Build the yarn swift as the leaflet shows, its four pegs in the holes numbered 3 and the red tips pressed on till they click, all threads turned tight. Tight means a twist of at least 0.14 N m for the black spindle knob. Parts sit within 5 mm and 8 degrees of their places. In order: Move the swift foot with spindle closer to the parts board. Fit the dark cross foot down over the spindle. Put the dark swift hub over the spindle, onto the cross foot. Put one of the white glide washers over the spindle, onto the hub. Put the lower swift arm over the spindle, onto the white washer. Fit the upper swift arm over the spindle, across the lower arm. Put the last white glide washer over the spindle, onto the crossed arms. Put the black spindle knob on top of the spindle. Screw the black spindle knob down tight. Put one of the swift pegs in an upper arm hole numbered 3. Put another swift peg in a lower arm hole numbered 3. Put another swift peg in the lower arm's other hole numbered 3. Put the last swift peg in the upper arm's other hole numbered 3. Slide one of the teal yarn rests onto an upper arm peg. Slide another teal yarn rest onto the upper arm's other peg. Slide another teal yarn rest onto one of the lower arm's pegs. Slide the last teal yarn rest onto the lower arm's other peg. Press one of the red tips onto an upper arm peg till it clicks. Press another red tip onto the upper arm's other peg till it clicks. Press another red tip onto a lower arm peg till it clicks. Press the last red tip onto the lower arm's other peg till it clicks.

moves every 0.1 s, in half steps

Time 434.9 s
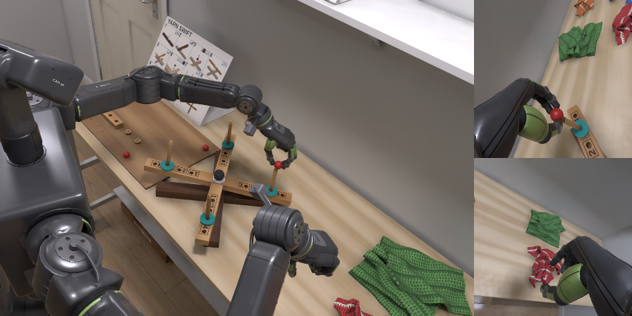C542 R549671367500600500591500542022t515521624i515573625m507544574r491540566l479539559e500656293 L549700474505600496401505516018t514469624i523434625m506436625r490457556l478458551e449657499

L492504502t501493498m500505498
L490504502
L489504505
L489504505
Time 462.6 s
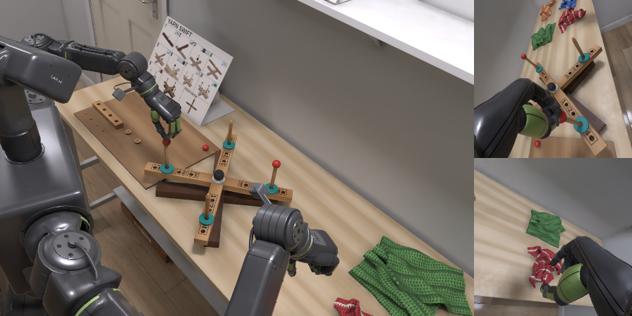C542 R549671367500600500591500542022t515521624i515573625m507544574r491540566l479539559e500655293 L463694488500600499407500536000t516456621i523446624m506447623r490460565l479461558e370651520

Lt499509503i501495501m501496502r500500501l500500502
Lt500502501i500499501m500499501l500500501
Lt499507503i501497502m500496502
Lm500497501
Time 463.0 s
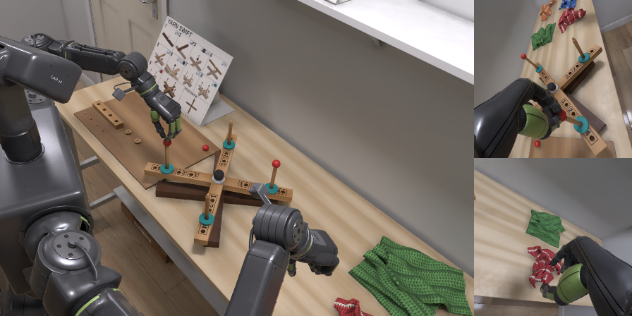C542 R549671367500600500591500542022t515521624i515573625m507544574r491540566l479539559e500655293 L463694488500600499407500536001t515461623i523444625m506445624r490460566l479461559e370651520

Lm500497501
L499500498
L499502498m500498501
L499506498
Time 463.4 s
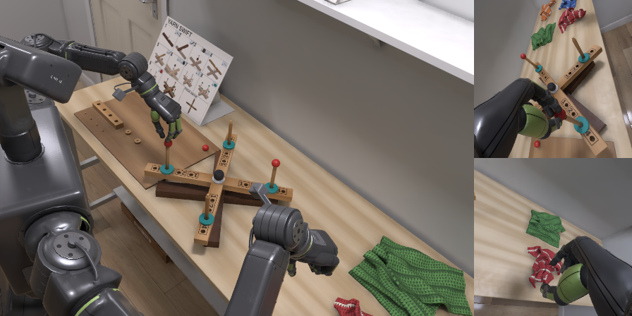C542 R549671367500600500591500542022t515521624i515573625m507544574r491540566l479539559e500655293 L463694488500600499407500536006t515464624i524443626m506442625r490460566l479461559e370651520

L497506499m500499501
L496508500
L494508501
L493508499
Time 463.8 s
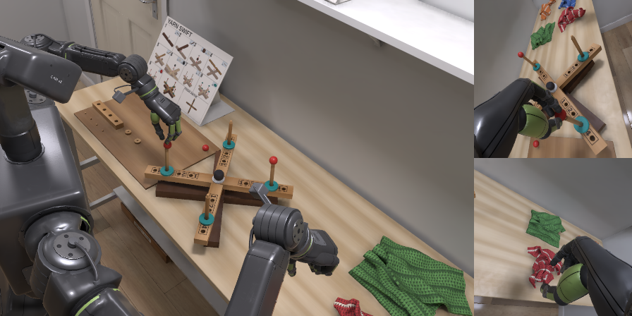C542 R549671367500600500591500542022t515521624i515573625m507544574r491540566l479539559e500655293 L463696488500600499407500536006t515464624i524443626m506442626r490460566l479461559e370651520

L491508500t500495500i500506500m500505500
L494510501
L494510501t500495500i500503500m500505500
L496510500t501496499i499504499m500502499
